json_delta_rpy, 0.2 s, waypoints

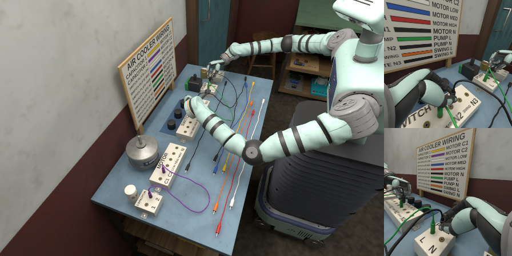R 650 -161 845, -1 74 -67, 92 27 28, 1, tips 12 30 105, 13 50 106, 5 38 54. L 649 59 850, -23 -70 -68, -96 27 4, 1, tips 13 -30 105, 13 -50 105, 6 -38 54. Base. Camera 355 848 1581, 26 -63 -74, -93 -36 -2

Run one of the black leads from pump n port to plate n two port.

{"right": {"position": {"x": 1.3, "y": -0.5, "z": 3.0}, "rotation": {"roll": -1.1, "pitch": 6.5, "yaw": 0.0}, "grip": 0.00, "thumb": {"thumb_x": 0.7, "thumb_y": 8.3, "thumb_z": -2.3}, "index": {"index_x": 1.0, "index_y": -8.2, "index_z": -2.6}, "middle": {"middle_x": 0.0, "middle_y": 0.0, "middle_z": 0.1}}, "left": {"position": {"x": 0.4, "y": -0.6, "z": 0.2}, "grip": 0.00, "thumb": {"thumb_x": 1.0, "thumb_y": -5.9, "thumb_z": -1.6}, "index": {"index_x": 0.9, "index_y": 6.1, "index_z": -1.9}, "middle": {"middle_x": -0.1, "middle_y": -0.4, "middle_z": -0.1}}}
